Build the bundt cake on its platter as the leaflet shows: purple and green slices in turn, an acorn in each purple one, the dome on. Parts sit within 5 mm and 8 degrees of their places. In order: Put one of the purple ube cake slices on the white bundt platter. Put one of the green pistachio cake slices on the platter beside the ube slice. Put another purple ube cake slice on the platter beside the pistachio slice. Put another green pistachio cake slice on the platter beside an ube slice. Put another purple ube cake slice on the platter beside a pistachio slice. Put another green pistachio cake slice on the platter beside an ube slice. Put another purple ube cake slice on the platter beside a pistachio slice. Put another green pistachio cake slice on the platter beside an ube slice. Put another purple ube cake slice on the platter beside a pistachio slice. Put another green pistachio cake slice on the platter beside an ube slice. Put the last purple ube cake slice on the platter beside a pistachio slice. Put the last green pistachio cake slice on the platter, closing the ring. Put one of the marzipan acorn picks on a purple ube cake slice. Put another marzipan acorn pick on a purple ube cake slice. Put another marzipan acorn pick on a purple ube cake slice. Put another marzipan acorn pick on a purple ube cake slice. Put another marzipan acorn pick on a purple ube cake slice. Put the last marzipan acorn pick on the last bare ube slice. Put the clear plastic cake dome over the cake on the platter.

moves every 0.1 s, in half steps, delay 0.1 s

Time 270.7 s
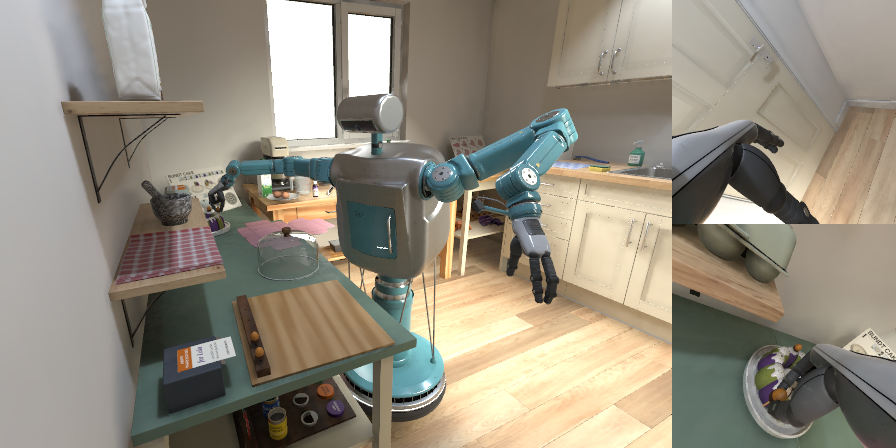C518 R354606652501600500404501527005t515533624i515562625m506545563e450555645 L598589411500600500496500600096t515512623i521394624m504394625e646515485

hold
B499499500
B496491500
B490478500
R498504503 B483465500
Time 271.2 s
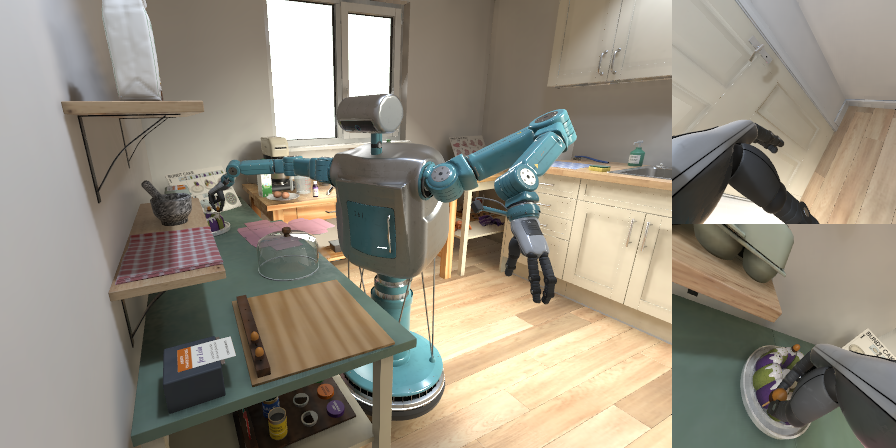C518 R352605656500600501404500527005t515533624i515562625m506545563e448555650 L597589415500600500496500600096t515512623i521394624m504394625e644515489

B479457500
B478454500
B479457500
B483466500
B490479500
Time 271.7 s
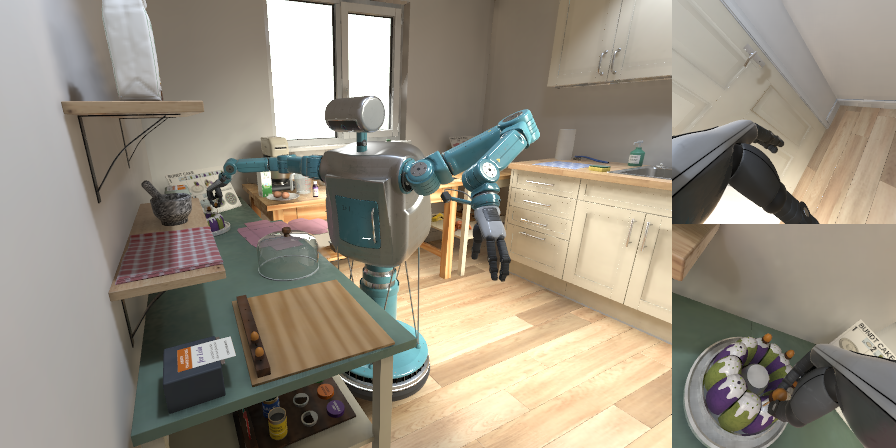C518 R342606681500600500404500527005t515533624i515562625m506545563e438555674 L586588440500600500496500600096t515512623i521394624m504394625e633515513

hold
hold
hold
hold
hold
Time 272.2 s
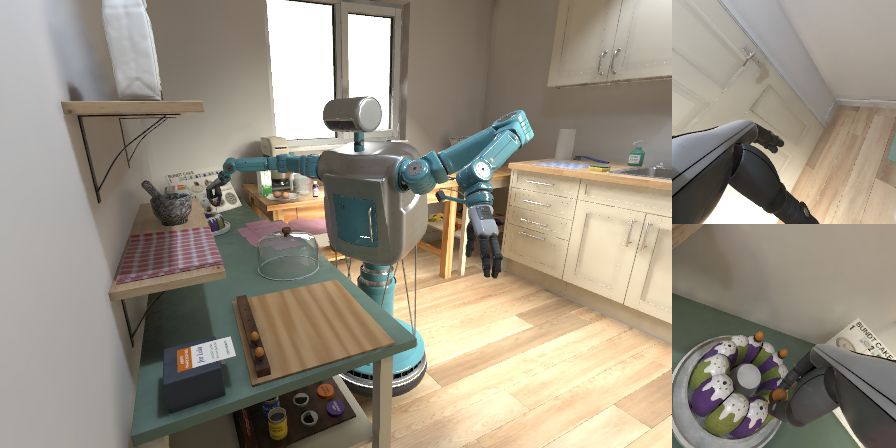C518 R341606681500600500404500527005t515533624i515562625m506545563e437555675 L585589441500600500496500600096t515512623i521394624m504394625e633515515

hold
hold
hold
R503504502502500507500
R506508502505500514500
R506514502
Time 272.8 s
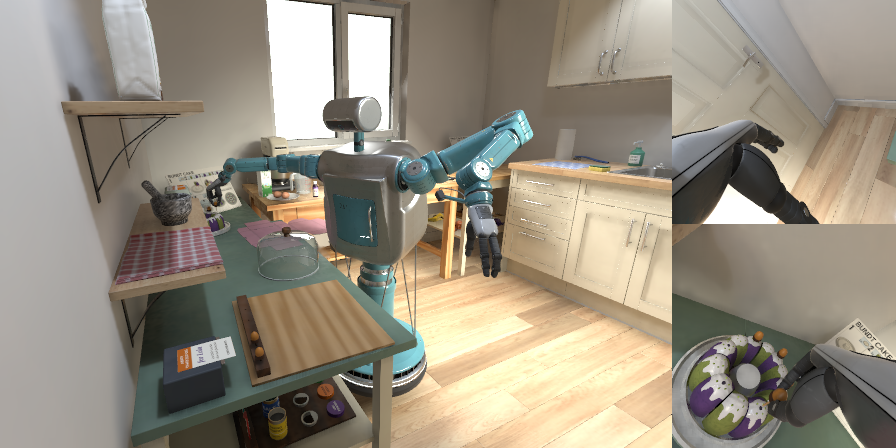C518 R341606682498600501404498527005t515533624i515562625m506545563e438555676 L585589441500600500496500600096t515512623i521394624m504394625e633515515

R503520500
R498528499
R498530499
R500526500
R500520500
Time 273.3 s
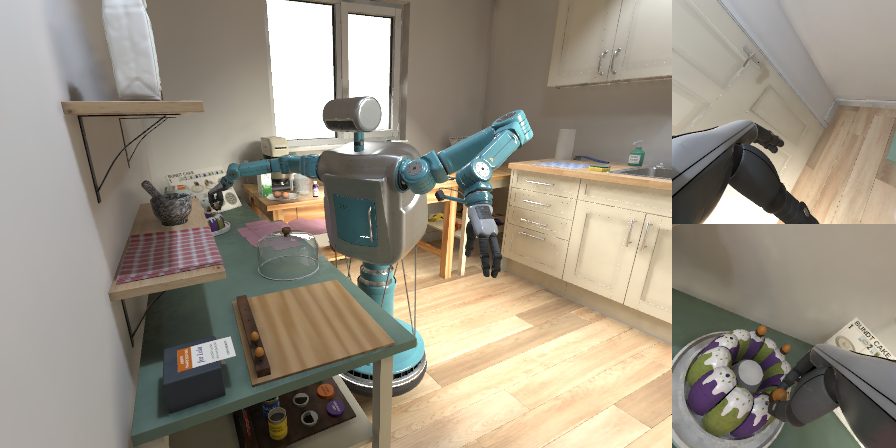C518 R341612682494600502404494527005t515533624i515562625m506545563e440556677 L585589441500600500496500600096t515512623i521394624m504394625e632515515

R500510500
hold
hold
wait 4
R501502498
hold
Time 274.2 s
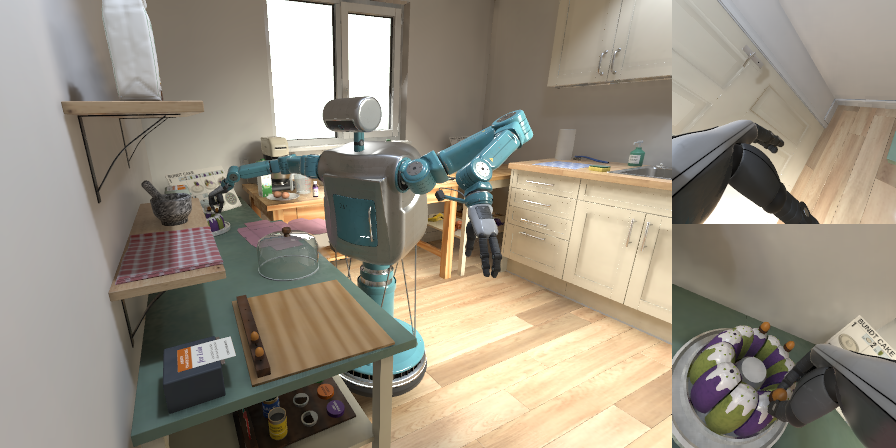C518 R342615682494600502404494527005t515533624i515562625m506545563e440557677 L585589441500600500496500600096t515512623i521394624m504394625e632515515

hold
hold
Rt501505499i501496499
R500502500t500499500i500499500
Ri500501500
R500496500t500498500i500502500
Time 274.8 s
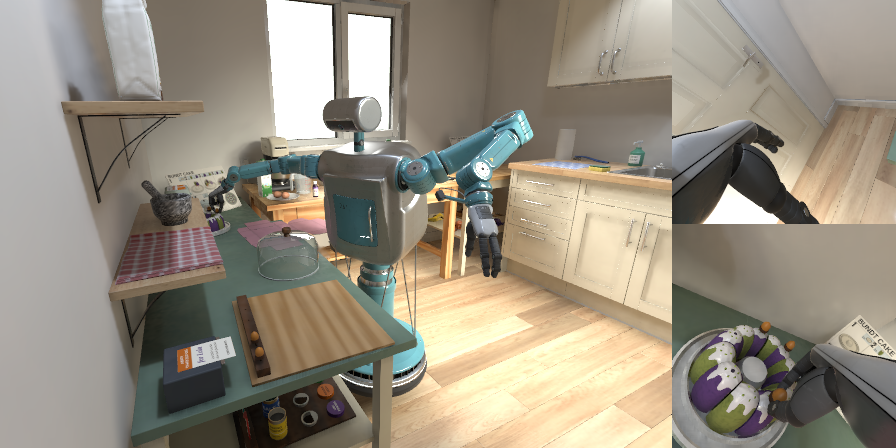C518 R342615682494600502404494527007t515532625i515563625m506545563e440557677 L585589441500600500496500600096t515512623i521394624m504394625e633515515

R501476498t500498500i500502500
R504456491500498500500t500498500i500503500
R514446463500492500500t500493500i500506500m500500502
R527448433500484500500i500505501m500500506e527496515
R535462414500480500500i500502501m500500507e531498515
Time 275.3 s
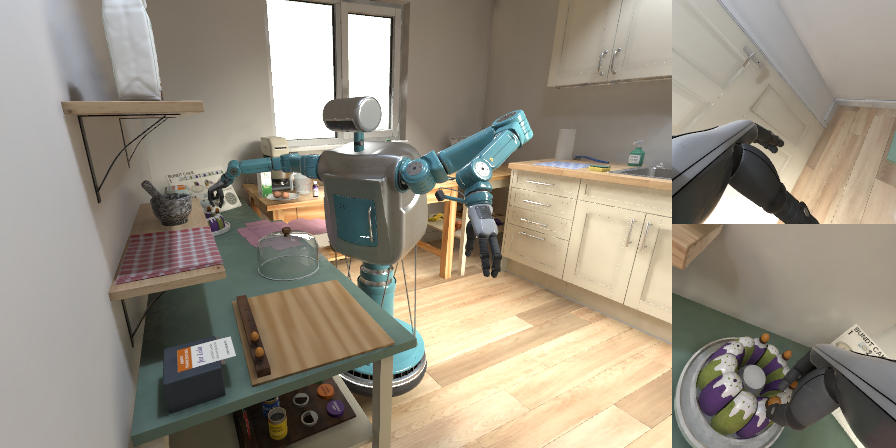C518 R344606677494600502403494523015t515527625i515568625m506544564e442555678 L585589441500600500496500600096t515512623i521394624m504394625e632515515

R540478405498476499500m500500506e522500511
R542492402500476497500i500499500m500499505e517502507
R542498399500476497500m500499504
R543504398498476499500
R542510399498476499500
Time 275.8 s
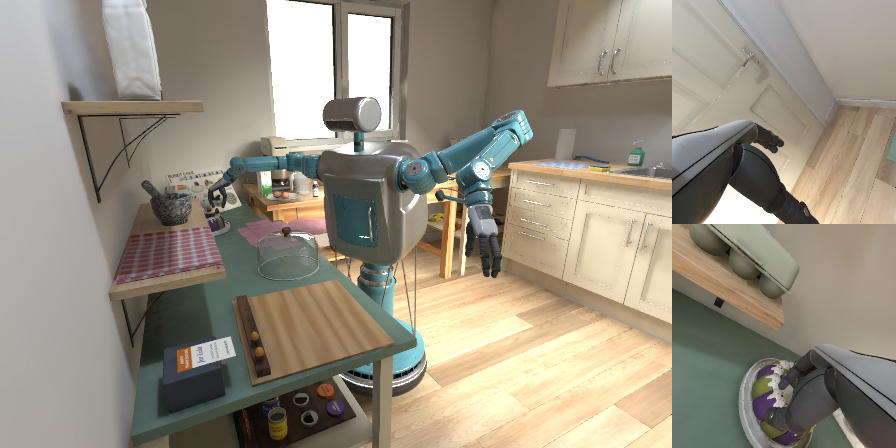C518 R355601651494600501400494501018t514523625i515569626m507543573e448555681 L585589441500600500496500600096t515512623i521394624m504394625e632515515

R538526404498476499500
R532542412500478497500e485506494
R519550440500486497500e483508493
R508550469498492499500e489510495
R504534488e495508496
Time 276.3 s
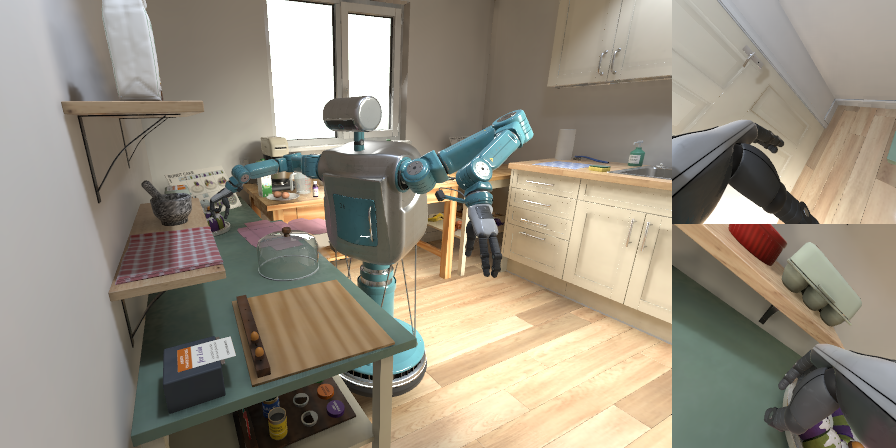C518 R363611630495600501401495484018t515523625i515569626m507543574e446555680 L585589441500600500496500600096t515512623i521394624m504394625e633515514

Re498500499
R500500500
hold
B501501500
B503507500
